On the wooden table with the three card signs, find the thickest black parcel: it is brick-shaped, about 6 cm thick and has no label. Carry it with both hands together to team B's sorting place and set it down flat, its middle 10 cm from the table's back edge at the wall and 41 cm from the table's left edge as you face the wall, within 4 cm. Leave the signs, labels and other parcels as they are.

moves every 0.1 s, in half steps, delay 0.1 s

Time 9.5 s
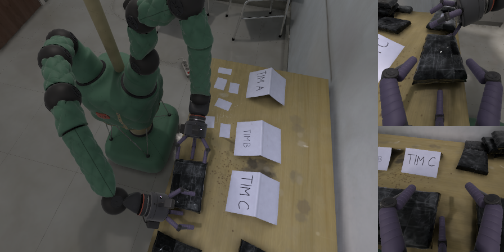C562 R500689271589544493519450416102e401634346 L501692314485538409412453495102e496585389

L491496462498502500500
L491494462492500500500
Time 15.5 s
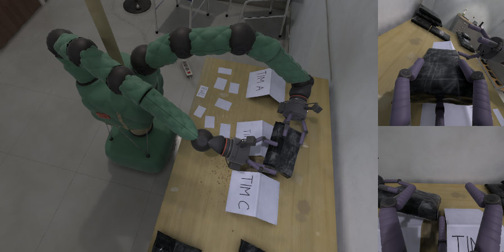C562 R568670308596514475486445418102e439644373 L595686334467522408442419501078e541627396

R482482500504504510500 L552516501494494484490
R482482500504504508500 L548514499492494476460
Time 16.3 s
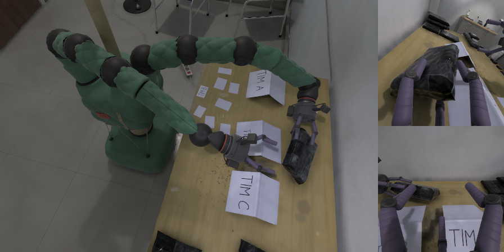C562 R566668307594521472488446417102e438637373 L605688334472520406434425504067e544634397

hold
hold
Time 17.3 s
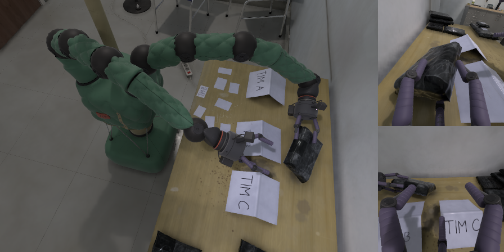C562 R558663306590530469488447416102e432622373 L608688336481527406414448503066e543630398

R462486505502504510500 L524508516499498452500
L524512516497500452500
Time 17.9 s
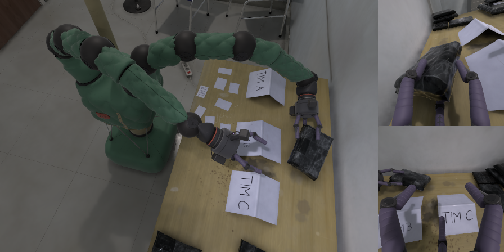C562 R553661306588534468489447416102e430616374 L614691339490524404402483506066e543633400

L508514512500500478500
hold
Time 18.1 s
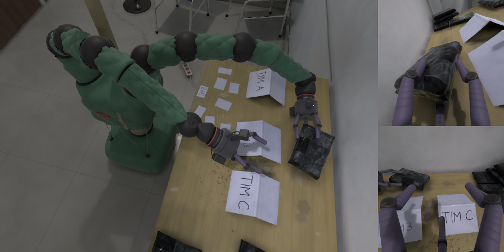C562 R553661306588534468489447416102e430616374 L615692340491523403401491507066e544634400

hold
hold
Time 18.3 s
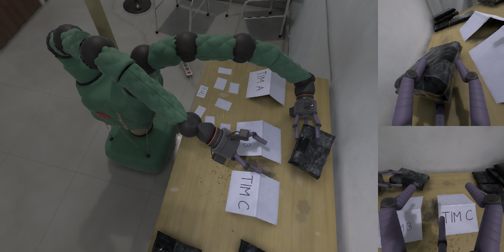C562 R553661306588534468489447416102e430616374 L615692340492522403401493507066e544635401

hold
L500502502508498500528
hold
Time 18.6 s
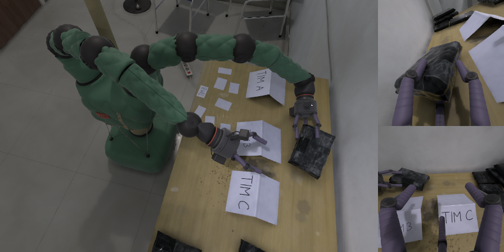C562 R553661306588534468489447416102e430616374 L615692340491522403401493507066e544635401

hold
hold
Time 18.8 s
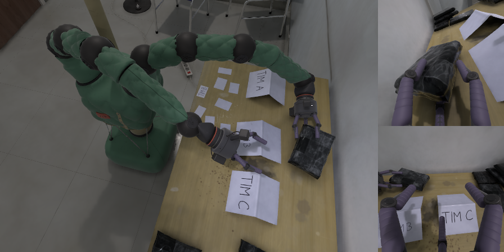C562 R554661306588534468489447416102e430616374 L615694340492524403401492507080e544635401

hold
hold
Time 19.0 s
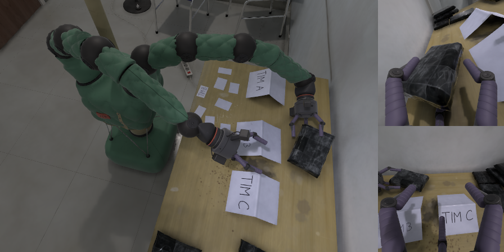C562 R553661306588534468489447416102e430616374 L615693340492525403400493506094e544634400

L498496502502500502508
L500494502508498506500
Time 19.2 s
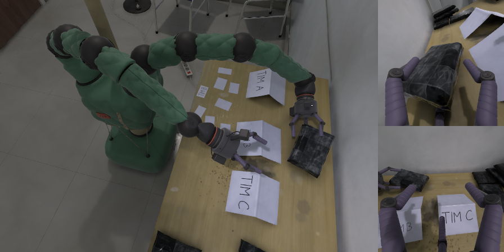C562 R553661306588534468489447416102e430616374 L615693340492525403400493506099e543634400

L504494504516496512500
L512494512522494516500
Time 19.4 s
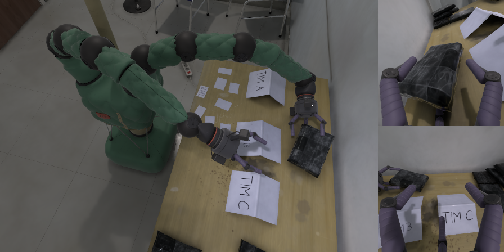C562 R553661306588534468489447416102e430616374 L616693340492528404401490505101e543633400

L518496522526492520500
L523498534526492520500
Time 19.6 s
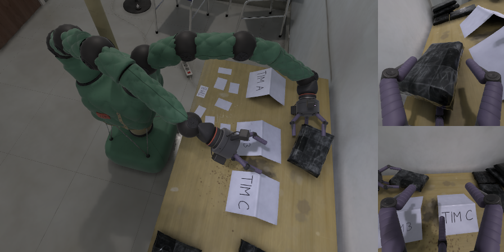C562 R553661306588534468489447416102e430616374 L617693341492534406401485503101e543632400

L525498540524490522500
L525496546518490522500
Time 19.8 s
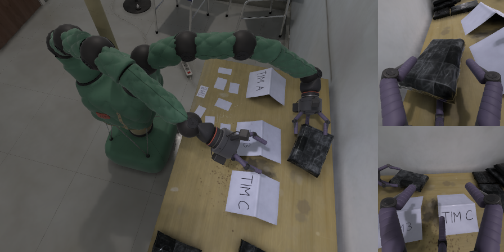C562 R553661306588534468489447416102e430616374 L619693344492540409402479499101e544632401

L527494550514488522500
L527486550512486522500
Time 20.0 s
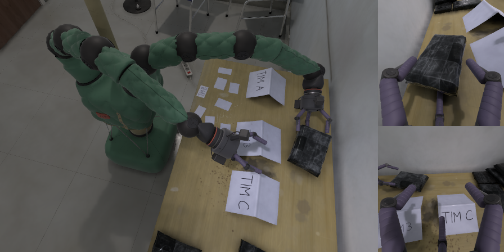C562 R553661306588534468489447416102e430616374 L621693347492543410404473495101e544633402

L527476546512484522500
L525454536516482520500
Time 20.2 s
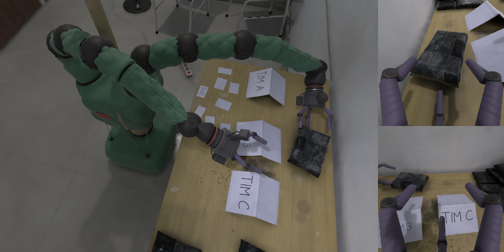C562 R553661306588534468489447416102e430616374 L624692351493546411406468490102e545634404

L520434526520482520500
L504414514524480518500
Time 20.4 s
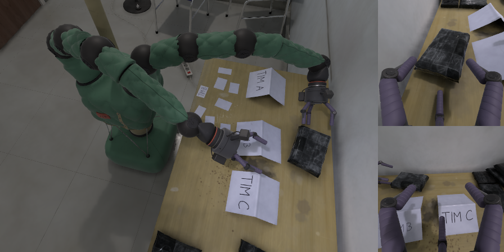C562 R553661306588534468489447416102e430616374 L626688353495550413408463484102e544631404

L484404510526480516500
L470408506524480510500
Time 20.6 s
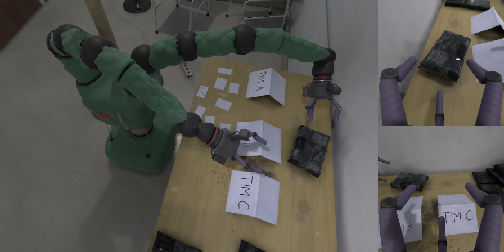C562 R553661306588534468489447416102e430616374 L626681354497556417411460477102e542624404

L466424505522484506500
L476450504
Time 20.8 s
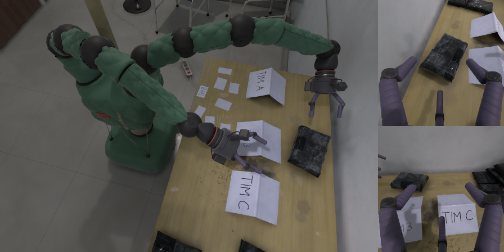C562 R553661306588534468489447416102e430616374 L623674354500561420414460469102e538614402

L486472504
L494488504504498500500
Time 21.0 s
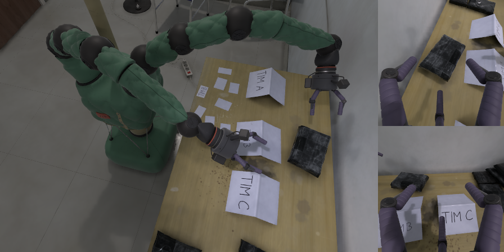C562 R553661306588534468489447416102e430616374 L622672355501563422414461467102e536611402

L496494502
hold
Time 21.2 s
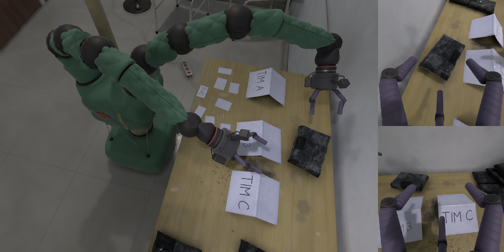C562 R553661306588534468489447416102e430616374 L621671355502564423414461466102e535610402

L496496502500500500500
L498496502
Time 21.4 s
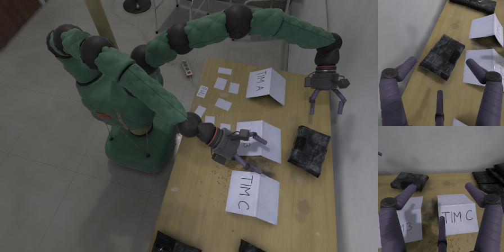C562 R553661306588534468489447416102e430616374 L621671355502564423414461466102e535610401

hold
hold
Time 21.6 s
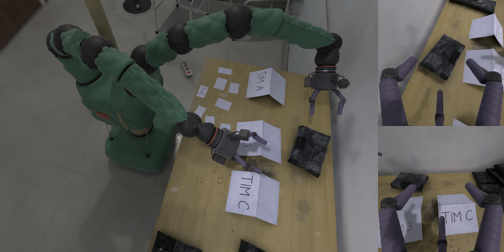C562 R553661306588534468489447416102e430616374 L621671355502564423414461466102e535610401

hold
hold
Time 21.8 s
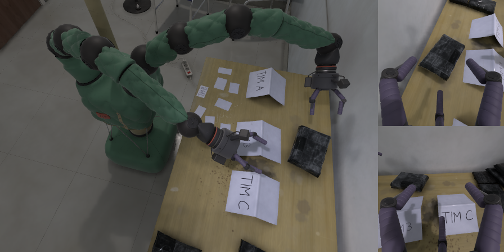C562 R553661306588534468489447416102e430616374 L621671354502564423414461466102e535610401

hold
hold
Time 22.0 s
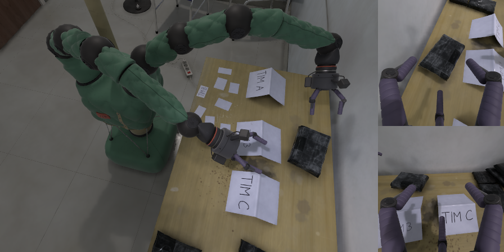C562 R553661306588534468489447416102e430616374 L621671354502564423414461466102e535610401

done
